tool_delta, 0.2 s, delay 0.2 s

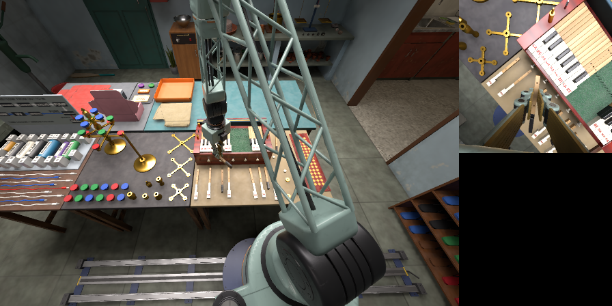R -63 798 571, 0 100 -2, 71 1 71, 11. Base. Camera 1000, 0 81 59, 100 0 0

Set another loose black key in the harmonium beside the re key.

R544586497498502535489 B500500500
